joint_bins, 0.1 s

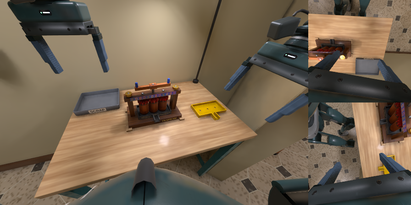R joints 109 76 -71 122 -52 104 -47, 300 -262 267, -3 31 -95, 97 25 5, 110. L joints 145 37 -112 99 -47 98 -124, 383 165 331, 0 0 -100, 0 100 0, 110. Torso joints 264. Base. Head -4 42. Camera 113 -6 439, 74 -5 -67, -7 -100 0

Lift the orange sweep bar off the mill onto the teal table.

137 123 120 130 127 129 135 255 128 128 128 128 128 128 128 255 128 128 128 128 128 128
